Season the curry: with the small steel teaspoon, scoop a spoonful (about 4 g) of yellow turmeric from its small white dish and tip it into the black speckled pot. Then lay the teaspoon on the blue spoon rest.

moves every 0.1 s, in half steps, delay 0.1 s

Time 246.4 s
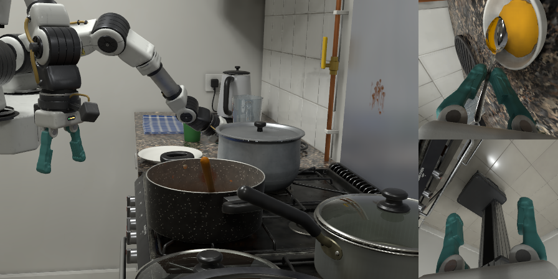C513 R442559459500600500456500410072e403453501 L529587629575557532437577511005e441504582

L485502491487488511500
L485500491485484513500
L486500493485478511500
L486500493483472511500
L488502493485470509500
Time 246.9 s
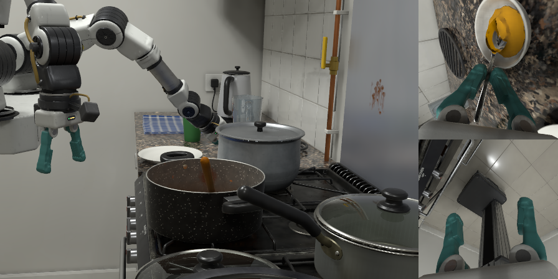C513 R442559459500600500456500410072e403453501 L526588627565567535431572492005e440500583

L488502493484468507500
L488500493484466507500
L489500491484466507500
L489500491484466505500
L489502491484466503500
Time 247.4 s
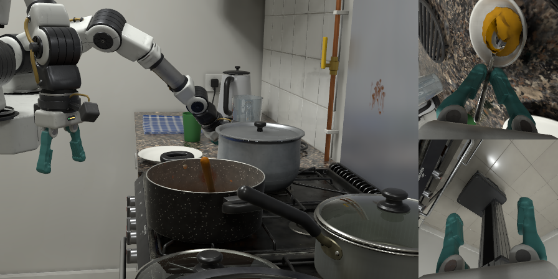C513 R442559459500600500456500410072e403453501 L523589624547578542434563458005e439503578

L489502491482466501500
L491502490482466499500
L491504488482466499500
L491504486482468497500
L493502486482468497500
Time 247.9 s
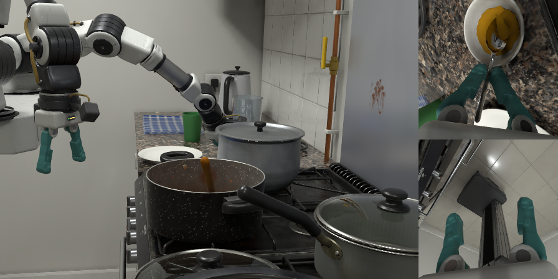C513 R442559459500600500456500410072e403453501 L521590621535584542449555433005e439505577

L493502486482468497500
L493502488482468497500
L495502486480466497500
L497502486480468497500
L497502486480470495500
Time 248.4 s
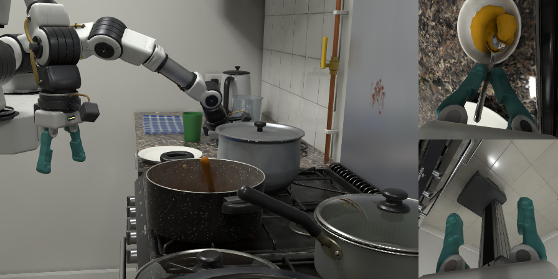C513 R442559459500600500456500410072e403453501 L520591617525590535477541412005e440507578

L497500488478474493500
L497500490473478490500
L498500494469484488500
L498500496467488486500
L498498498467490484500
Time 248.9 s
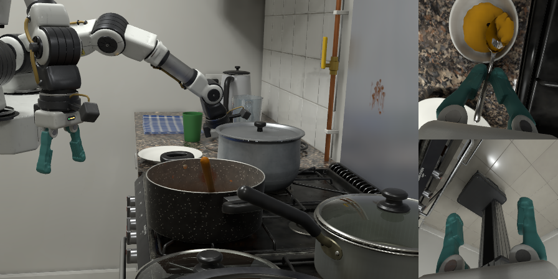C513 R442559459500600500456500410072e403453501 L520592614528594517497519402005e441503584

L498496500467490482500e498472542
L498496500473488482500
L500496498477488479500
L502494496485486477500
L502492498493486476500
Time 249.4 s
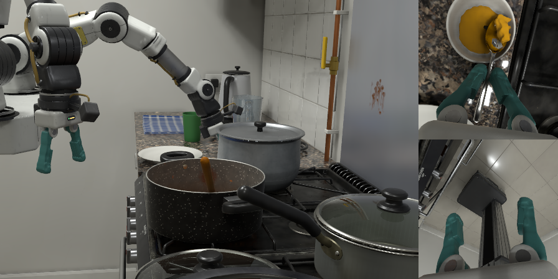C513 R442559459500600500456500410072e403453501 L521591613544590500509496401005e439495594

L500490500499490476500
L498490502505496476500
L498490504507498482500
L498490504505500488500
L498492502502500492500
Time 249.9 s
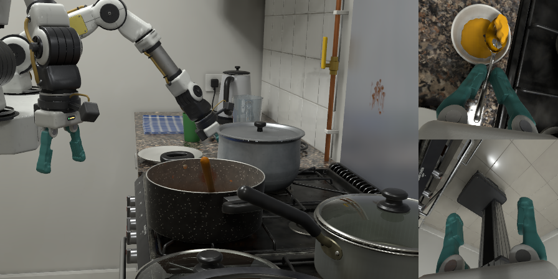C513 R442559459500600500456500410072e403453501 L521589614559581505513496401005e437490604

L498496500
hold
hold
hold
L498498500
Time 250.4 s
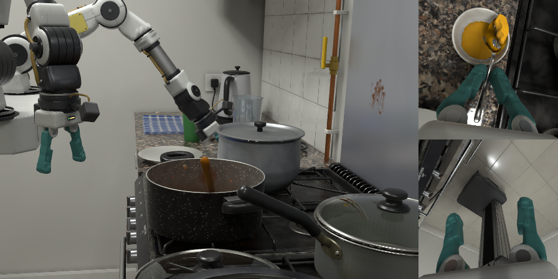C513 R442559459500600500456500410072e403453501 L521589614560580505513496401005e436490607

hold
hold
hold
hold
hold
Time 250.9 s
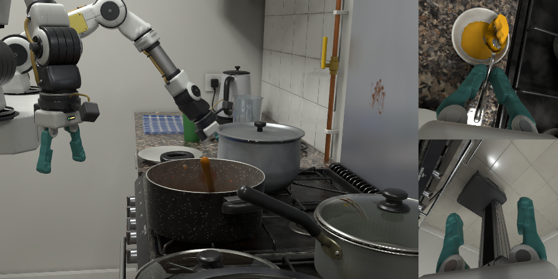C513 R442559459500600500456500410072e403453501 L521589614560580505513496401005e436490607

hold
Le500502504
hold
L488500495500504502500e505496454
L477492487500508500500e501486420
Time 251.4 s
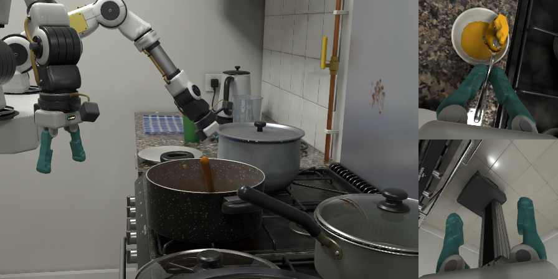C513 R442559459500600500456500410072e403453501 L521589614560580505513496401005e436490607

L462474468502516496500e490470406
L441464451504526496500
L422466442504532498500
L412466435502536498500
L412466433502536500500
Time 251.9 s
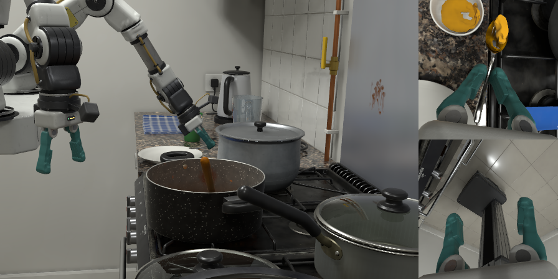C513 R442559459500600500456500410072e403453501 L507582603561579494492498400005e432481589

L416466429502538500500
L425466422500538500500
L441466413500534500500
L456466404500532502500
L468466396500532502500
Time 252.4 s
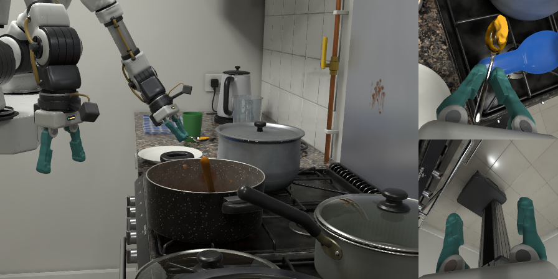C513 R442559459500600500456500410072e403453501 L489573583557578476462500408005e419468582

L476466393500530502500
L478468393500528500500
L486470395498530500500
L496474398498532500500
L508478403498534500500
